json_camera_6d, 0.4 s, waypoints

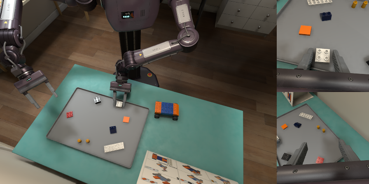R -402 37 682, 50 83 25, -76 56 -33, 72. L -107 66 872, -12 98 15, -99 -13 8, 44. Base. Camera 807, 0 -51 -86
{"right": {"position": [-0.402, 0.037, 0.682], "rotation": [0.414, 0.022, -0.910, -0.760, 0.558, -0.332], "gripper": 0.072}, "left": {"position": [-0.107, 0.066, 0.872], "rotation": [-0.101, 0.138, -0.985, -0.988, -0.131, 0.083], "gripper": 0.044}, "base": [0.000, 0.000, 0.000]}

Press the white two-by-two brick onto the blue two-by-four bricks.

{"right": {"position": [-0.402, 0.037, 0.682], "rotation": [0.414, 0.021, -0.910, -0.760, 0.559, -0.332], "gripper": 0.072}, "left": {"position": [-0.107, 0.066, 0.873], "rotation": [-0.101, 0.139, -0.985, -0.988, -0.133, 0.083], "gripper": 0.020}, "base": [0.000, 0.000, 0.000]}
